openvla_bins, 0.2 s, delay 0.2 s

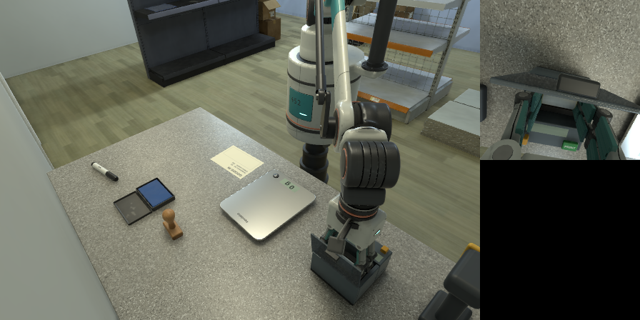R 212 203 622, 7 78 62, -63 -45 63, 55. Camera 625, -7 -78 -62

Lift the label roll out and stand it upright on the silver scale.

128 126 127 128 128 128 96
